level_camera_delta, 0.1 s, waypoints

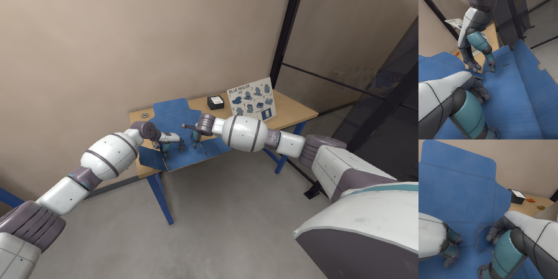R -79 607 665, -25 97 2, 8 0 100, 61, tips 22 17 153, 29 98 155, 6 99 154. L -202 642 604, 0 100 1, -72 0 -70, 69, tips 21 -13 154, 30 -103 155, 6 -103 154. Base. Head -25 42. Camera 665, 0 67 75, 100 0 0

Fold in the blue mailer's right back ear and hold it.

R486511503499500500501t500499500i500500500 L499523499500500500498t502495500i500499501m499497501 B501500500 E502499
